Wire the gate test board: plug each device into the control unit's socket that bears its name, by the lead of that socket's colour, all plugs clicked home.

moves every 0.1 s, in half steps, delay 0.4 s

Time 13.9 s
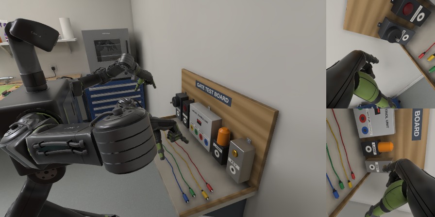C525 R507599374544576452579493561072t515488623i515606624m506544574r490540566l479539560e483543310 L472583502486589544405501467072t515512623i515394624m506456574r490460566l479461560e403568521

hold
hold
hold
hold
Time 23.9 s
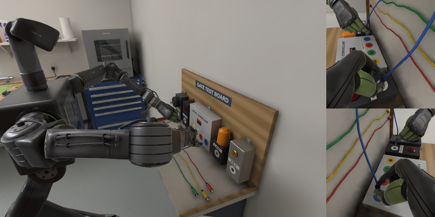C525 R536629422573564524468500595001t515536624i516559626m507545562r490543556l478541551e491557326 L518628479573564525468500595000t506464624i517443626m506455562r490457555l478458551e416556515

Lt505485496
hold
L503500492501492498500
L511504488502480497500
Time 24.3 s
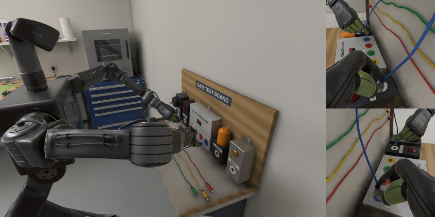C525 R536629422573564524468500595001t515536624i516559626m507545562r490543556l478541551e491557326 L517628478573564525468500595000t505464623i516444626m506455562r490457555l478458551e416557515

L515506489502470494500t506484496i503515494
L517504493502468494500
L514500498502476494500t506482494i503518492
L513496499t507485496i501515494
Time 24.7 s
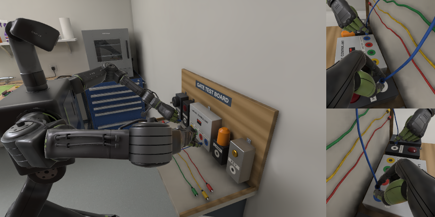C525 R536629422573564524468500595001t515536624i516559626m507545562r490543556l478541551e491557326 L518628478572564528464500593000t503464623i516445625m506455562r490457555l478458551e416559515

L512498501t510488497i502512495
L514498505i502510496
R498498499 L510498503t512488498
L508496503t518484497i502511496
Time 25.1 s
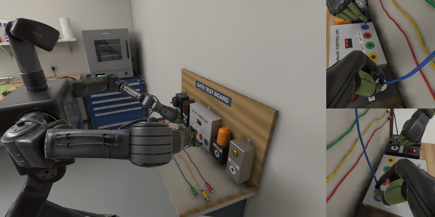C525 R536629422573564524468500595001t515536624i516559626m507545562r490543556l478541551e491557326 L522629478567561543446501584000t499462622i517447625m506455562r490457555l478458551e415575515

Lt518481495i502513494
Lt518479494i502515493
L503498500t516477492i500517491
Lt517477492i500520489
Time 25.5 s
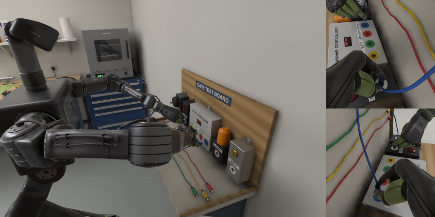C525 R536629422573564524468500595001t515536624i516559626m507545562r490543556l478541551e491557326 L523629478567561542446501584000t498462622i518450624m506455562r490457555l478458551e416575514

Lt519478492i503519489
Lt516490498i501504498
Lt508497499i499497502
Lt508494498i500499500
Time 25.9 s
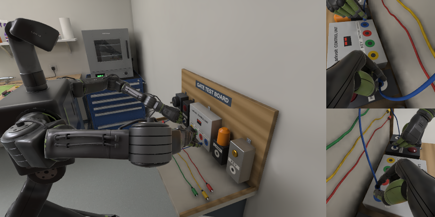C525 R536629422573564524468500595001t515536624i516559626m507545562r490543556l478541551e491557326 L524629479567561543446501584000t498453618i519456622m506455562r490457555l478458551e417575514

Lt508491496i501503498
Lt508491496i502504498
Lt508491496
hold
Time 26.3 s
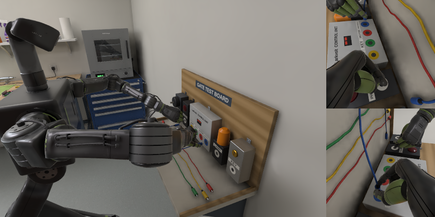C525 R536629422573564524468500595001t515536624i516559626m507545562r490543556l478541551e491557326 L524629479567560543446501584000t509445617i519466616m506454562r490457555l478458551e417575514

L495500504500502500500t508492496i500503498m500501501r500500501
L484508523499510502500t507500501i500495501m500500502r500500503l500501501
L472514542498518503500t505515507i498480506m500501505r500504505l501501503
L469514549496520502500t503523509i498473508m500502510r500502506l501502507
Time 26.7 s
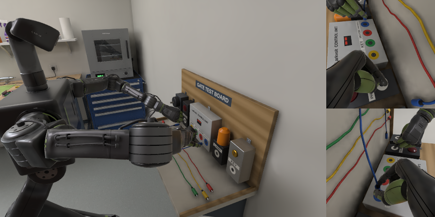C525 R537629422573564524468500595001t515536624i516559626m507545562r490543556l478541551e491557326 L524629479567560543446501584000t509445617i520466617m506454562r490457555l478458551e417575514

L469514549496520502500t503524507i498474507m500502509r500501504l501502507
L469514549496520502500t504521505i498479505m500501507r500500502
L474510543498518503500t503510501i498491501r500500502
L484506523498510503500r500500502l500500501
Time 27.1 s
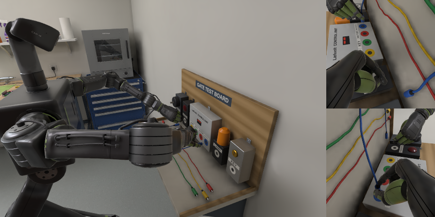C525 R536629422573564524468500595001t515536624i516559626m507545562r490543556l478541551e491557326 L521632484570562536454501589000t509449620i520459618m506455566r490459559l478460553e414571516

Lr500500502
Lt501500499i499500501r500500502
hold
hold
